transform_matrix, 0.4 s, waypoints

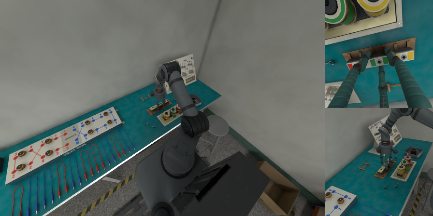R 543 -229 33, 0 0 -100, -50 87 0, 52. Camera 3 124 828, 50 -35 -79, -58 -82 0
matrix: -0.867 -0.499 0.003 0.543 -0.499 0.867 0.001 -0.229 -0.003 -0.001 -1.000 0.033; gripper: 0.052

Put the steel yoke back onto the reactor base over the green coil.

matrix: -0.870 -0.492 0.012 0.530 -0.492 0.870 0.000 -0.234 -0.010 -0.006 -1.000 0.108; gripper: 0.043
